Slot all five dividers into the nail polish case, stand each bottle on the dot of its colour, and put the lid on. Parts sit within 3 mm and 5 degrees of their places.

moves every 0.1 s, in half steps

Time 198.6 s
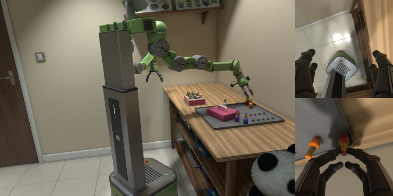C516 R683625655544589487528500596010t519488646i518514646m482507644r482493644e584554636 L509609777500600500597500477126t518574647i518426647m482426647r482574647e470566714

R498494499t500511495i500484493m500490495r500510495
R498476499i500484493
R496452499
R496422499m500493497
R492404502
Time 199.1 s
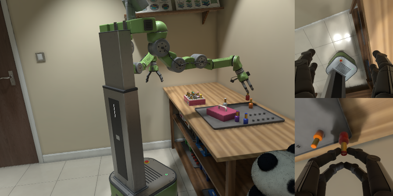C516 R683613655545588487528500596009t519488646i518513646m482506643r482494643e582552636 L509609777500600500597500477126t518574647i518426647m482426647r482574647e470566714

R469412518500502500500
R441436537500504500500
R421464553500506500500
R411486560
R405498562499504502500
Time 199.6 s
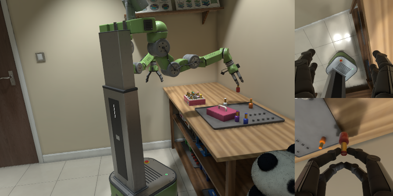C516 R665602667545588486530499595009t519488646i518513646m482506643r482494643e571551639 L509609777500600500597500477126t518574647i518426647m482426647r482574647e470566714

R405500562499506502500
R406500560499506502500
R406502560499506502500
R405502562
R405500562500504500500
